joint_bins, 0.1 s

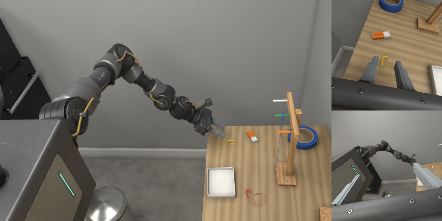R joints 70 38 -35 110 -56 45 -89, 428 -81 563, -35 93 -12, 93 33 -16, 110. L joints 14 82 -65 90 10 -6 -95, 464 623 70, 75 0 -66, 0 -100 0, 36. Torso joints 882. Camera 524 -303 1082, -21 71 -68, 98 14 -16

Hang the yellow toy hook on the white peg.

128 128 128 129 128 128 128 255 134 122 125 120 126 130 127 73 128
